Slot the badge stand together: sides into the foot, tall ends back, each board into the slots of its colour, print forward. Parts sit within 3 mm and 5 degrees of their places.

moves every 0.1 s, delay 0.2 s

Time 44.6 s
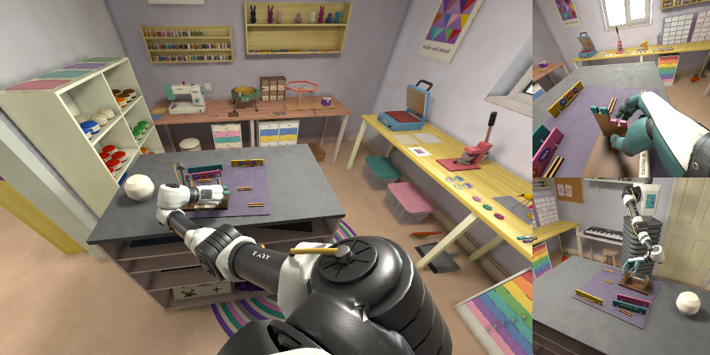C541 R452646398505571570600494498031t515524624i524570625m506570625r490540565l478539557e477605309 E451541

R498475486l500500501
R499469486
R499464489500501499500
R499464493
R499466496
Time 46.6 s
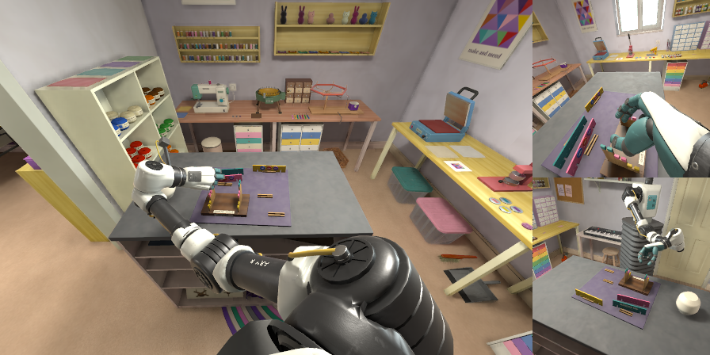C541 R451618389506571570600494498031t515524624i524570625m506570625r490540566l479539559e478608302 E451541

B511496514
hold
hold
hold
hold
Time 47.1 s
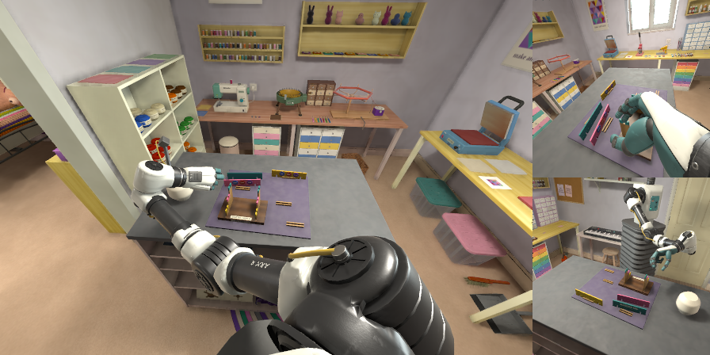C541 R452617388506571570600494497031t515524624i524570625m506570625r490540566l479539559e477609303 E451541

hold
hold
hold
hold
hold
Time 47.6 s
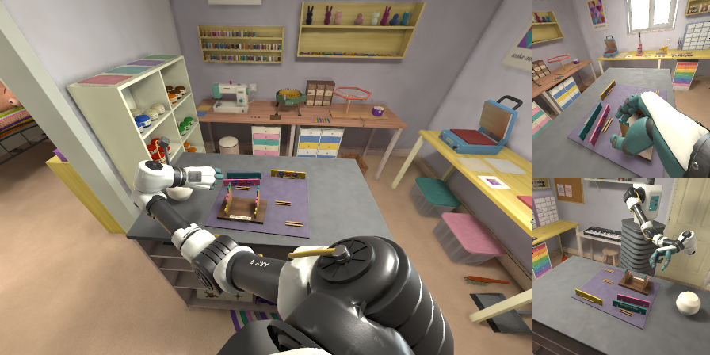C541 R451617388506571570600494497031t515524624i524570625m506570625r490540566l479539559e476608304 E451541

hold
R502501504498496499500
R506501507496492497500
R513503511494489495500
R519505516493487495500
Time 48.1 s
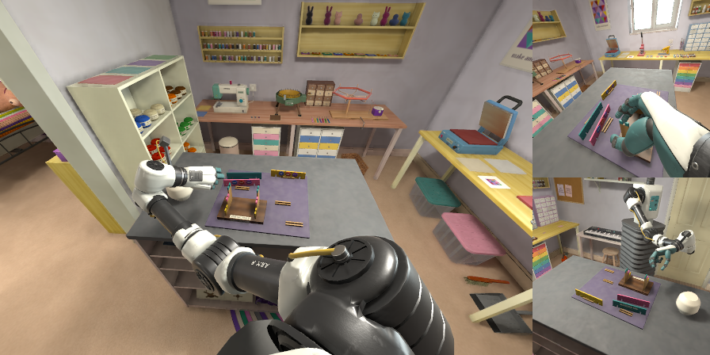C541 R452617389504572569600493502031t515524624i524570625m506570625r490540566l479539559e477609304 E451541

R524508520493485494500
R528510522494484494500
R530511523494485494500
R532511524494485494500
R532512525494485494500
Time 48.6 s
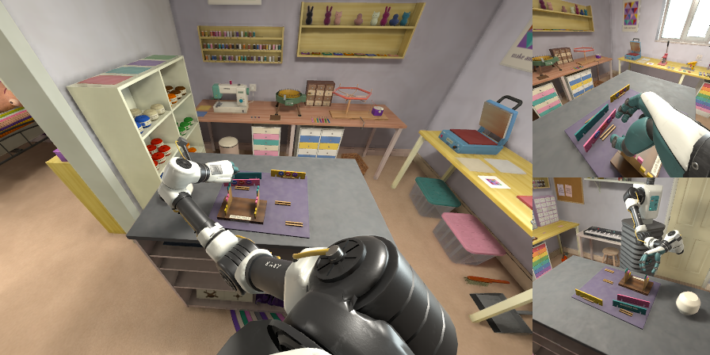C541 R463621397495580560595485528031t515524624i524570625m506570625r490540566l479539559e488616306 E451541

R533513525494484494500
R535512525494484494500
R536512525494484495500
R536512526494484495500
R536513526494484494500
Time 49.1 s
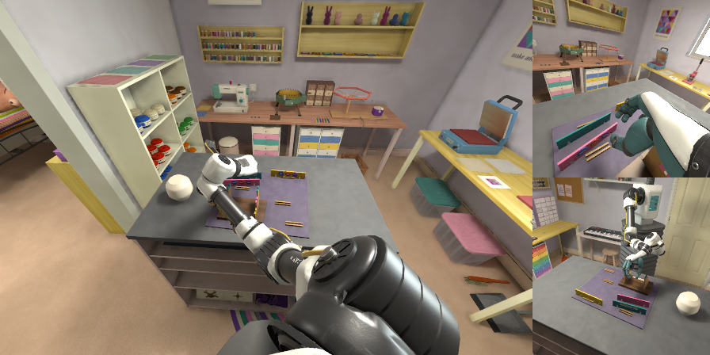C541 R481627409489587548581480556031t515524624i524570625m506570625r490540566l479539559e509621314 E451541

R536512525494484494500
R536512525494484495500
R536512525494485495500
R537512525494485494500
R536512524493484494500
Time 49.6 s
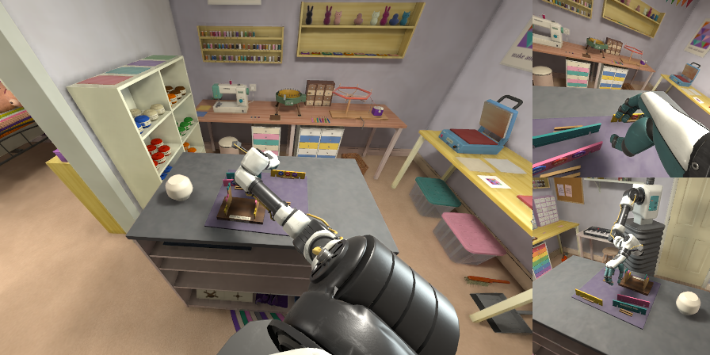C541 R500633421485593534558480579031t515524624i524570625m506570625r490540566l479539559e535617322 E451541

R535511523493484495500
R533509521494485495500
R531508520494485494500
R526507518494486495500
R521506515495489495500
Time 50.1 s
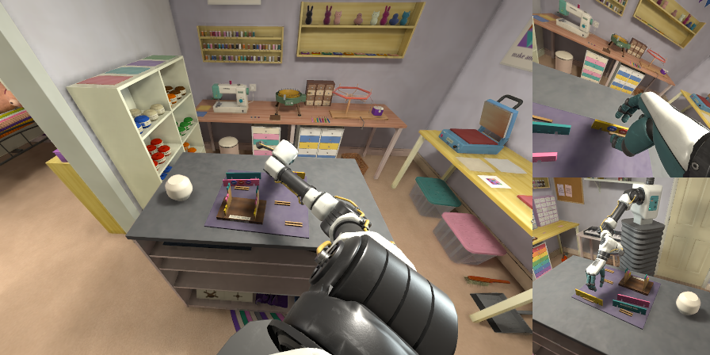C541 R518639432487597519531486594031t515524624i524570625m506570625r490540566l479539559e552606328 E451541

R514504511496491496500
R508503508497493497500
R504502505
hold
hold
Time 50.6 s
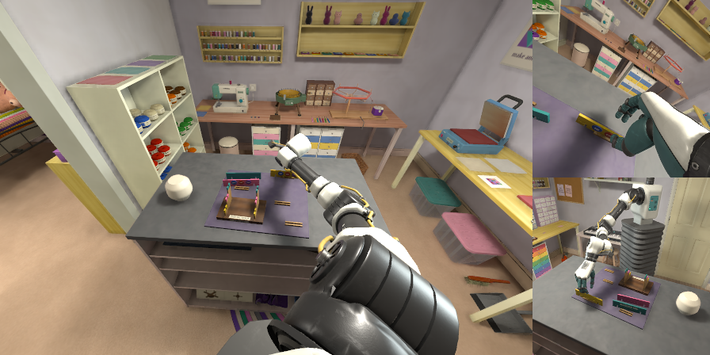C541 R527641436492599509513492599031t515524624i524570625m506570625r490540566l479539559e554600333 E451541

hold
R500510504499500499500t500504500i500495500m500495500
R500519503
R499524503i500495500
R499523504t499503500i500495500m500495500
